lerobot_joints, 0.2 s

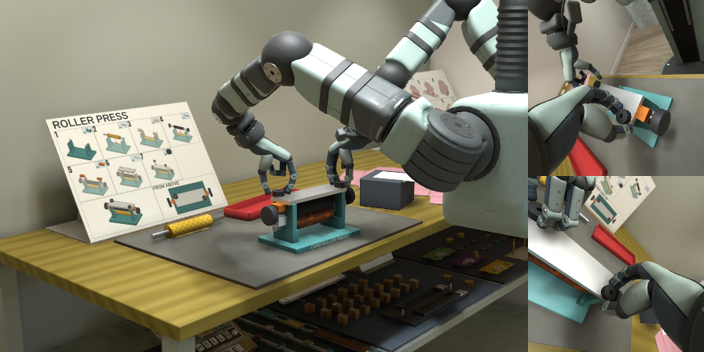R joints 147 -2 46 121 52 -3 38, 462 -68 129, 0 0 -100, 95 -31 0, 30, tips 12 18 104, 20 61 106, 5 60 105, -8 34 55. L joints 123 12 27 71 -15 -71 -97, 520 78 130, -1 0 -100, 51 86 0, 29, tips 13 -19 104, 20 -61 105, 5 -61 105, -8 -34 55. Torso joints 670. Base. Camera -460 1219 493, 65 -73 -22, -75 -66 -2
{"right_j1.pos": 146.5, "right_j2.pos": -1.6, "right_j3.pos": 46.2, "right_j4.pos": 120.5, "right_j5.pos": 52.0, "right_j6.pos": -2.5, "right_j7.pos": 37.6, "right_grip.pos": 37, "right_thumb_x.pos": 12.3, "right_thumb_y.pos": 18.3, "right_thumb_z.pos": 104.2, "right_index_x.pos": 19.6, "right_index_y.pos": 60.9, "right_index_z.pos": 105.8, "right_middle_x.pos": 5.1, "right_middle_y.pos": 60.4, "right_middle_z.pos": 105.3, "right_ring_x.pos": -8.3, "right_ring_y.pos": 33.9, "right_ring_z.pos": 54.9, "left_j1.pos": 122.9, "left_j2.pos": 12.4, "left_j3.pos": 27.1, "left_j4.pos": 71.0, "left_j5.pos": -15.4, "left_j6.pos": -70.7, "left_j7.pos": -97.3, "left_grip.pos": 37, "left_thumb_x.pos": 12.8, "left_thumb_y.pos": -18.6, "left_thumb_z.pos": 104.3, "left_index_x.pos": 19.9, "left_index_y.pos": -60.6, "left_index_z.pos": 105.3, "left_middle_x.pos": 4.9, "left_middle_y.pos": -60.7, "left_middle_z.pos": 105.2, "left_ring_x.pos": -8.2, "left_ring_y.pos": -33.8, "left_ring_z.pos": 55.1, "t1.pos": 670.2, "forward.pos": 0.0, "left.pos": 0.0, "turn_left.pos": 0.0}

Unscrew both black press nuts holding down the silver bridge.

{"right_j1.pos": 143.3, "right_j2.pos": -9.8, "right_j3.pos": 48.0, "right_j4.pos": 110.3, "right_j5.pos": 62.6, "right_j6.pos": -17.7, "right_j7.pos": 55.9, "right_grip.pos": 25, "right_thumb_x.pos": 12.3, "right_thumb_y.pos": 22.4, "right_thumb_z.pos": 104.2, "right_index_x.pos": 19.6, "right_index_y.pos": 54.0, "right_index_z.pos": 105.2, "right_middle_x.pos": 5.1, "right_middle_y.pos": 55.1, "right_middle_z.pos": 105.3, "right_ring_x.pos": -8.3, "right_ring_y.pos": 34.0, "right_ring_z.pos": 55.3, "left_j1.pos": 116.3, "left_j2.pos": 5.8, "left_j3.pos": 27.1, "left_j4.pos": 56.6, "left_j5.pos": -22.4, "left_j6.pos": -89.3, "left_j7.pos": -108.3, "left_grip.pos": 26, "left_thumb_x.pos": 12.8, "left_thumb_y.pos": -22.7, "left_thumb_z.pos": 104.3, "left_index_x.pos": 19.9, "left_index_y.pos": -55.4, "left_index_z.pos": 105.3, "left_middle_x.pos": 4.9, "left_middle_y.pos": -55.5, "left_middle_z.pos": 105.2, "left_ring_x.pos": -8.2, "left_ring_y.pos": -33.8, "left_ring_z.pos": 55.2, "t1.pos": 669.4, "forward.pos": 0.0, "left.pos": 0.0, "turn_left.pos": 0.0}
